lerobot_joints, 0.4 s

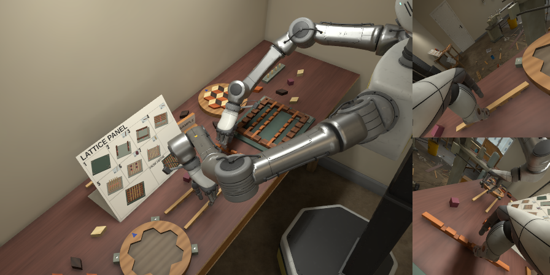R joints 89 9 -121 64 -5 24 92, 559 213 854, -1 5 -100, -15 99 5, 15, tips 15 29 135, 17 73 135, 7 47 80, -11 44 71. L joints 47 73 -67 96 101 -102 -147, 453 497 857, -5 0 -100, 100 0 -5, 15, tips 15 -29 134, 17 -73 135, 7 -46 80, -11 -43 71. Torso joints 773. Base. Camera -44 1077 1966, 45 -54 -71, -78 -62 -2
{"right_j1.pos": 88.7, "right_j2.pos": 9.0, "right_j3.pos": -121.0, "right_j4.pos": 64.3, "right_j5.pos": -5.5, "right_j6.pos": 23.8, "right_j7.pos": 91.5, "right_grip.pos": 14, "right_thumb_x.pos": 15.0, "right_thumb_y.pos": 28.8, "right_thumb_z.pos": 134.5, "right_index_x.pos": 16.8, "right_index_y.pos": 73.0, "right_index_z.pos": 135.0, "right_middle_x.pos": 6.9, "right_middle_y.pos": 46.8, "right_middle_z.pos": 79.9, "right_ring_x.pos": -10.9, "right_ring_y.pos": 43.6, "right_ring_z.pos": 70.9, "left_j1.pos": 46.7, "left_j2.pos": 72.7, "left_j3.pos": -67.1, "left_j4.pos": 96.2, "left_j5.pos": 101.0, "left_j6.pos": -102.1, "left_j7.pos": -147.3, "left_grip.pos": 14, "left_thumb_x.pos": 14.9, "left_thumb_y.pos": -28.7, "left_thumb_z.pos": 134.3, "left_index_x.pos": 16.6, "left_index_y.pos": -73.2, "left_index_z.pos": 135.2, "left_middle_x.pos": 6.8, "left_middle_y.pos": -46.5, "left_middle_z.pos": 79.5, "left_ring_x.pos": -10.6, "left_ring_y.pos": -43.5, "left_ring_z.pos": 71.0, "t1.pos": 773.2, "forward.pos": 0.0, "left.pos": 0.0, "turn_left.pos": 0.0}

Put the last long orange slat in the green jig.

{"right_j1.pos": 87.5, "right_j2.pos": 8.4, "right_j3.pos": -121.1, "right_j4.pos": 62.9, "right_j5.pos": -5.4, "right_j6.pos": 24.1, "right_j7.pos": 90.8, "right_grip.pos": 11, "right_thumb_x.pos": 15.4, "right_thumb_y.pos": 33.3, "right_thumb_z.pos": 134.5, "right_index_x.pos": 16.7, "right_index_y.pos": 71.2, "right_index_z.pos": 135.5, "right_middle_x.pos": 6.7, "right_middle_y.pos": 46.9, "right_middle_z.pos": 79.9, "right_ring_x.pos": -10.9, "right_ring_y.pos": 43.9, "right_ring_z.pos": 70.2, "left_j1.pos": 46.7, "left_j2.pos": 72.6, "left_j3.pos": -67.1, "left_j4.pos": 96.2, "left_j5.pos": 101.0, "left_j6.pos": -102.1, "left_j7.pos": -147.3, "left_grip.pos": 14, "left_thumb_x.pos": 14.8, "left_thumb_y.pos": -28.8, "left_thumb_z.pos": 134.3, "left_index_x.pos": 16.5, "left_index_y.pos": -72.9, "left_index_z.pos": 135.2, "left_middle_x.pos": 6.7, "left_middle_y.pos": -46.6, "left_middle_z.pos": 79.8, "left_ring_x.pos": -10.6, "left_ring_y.pos": -43.5, "left_ring_z.pos": 71.1, "t1.pos": 773.2, "forward.pos": 0.0, "left.pos": 0.0, "turn_left.pos": 0.0}
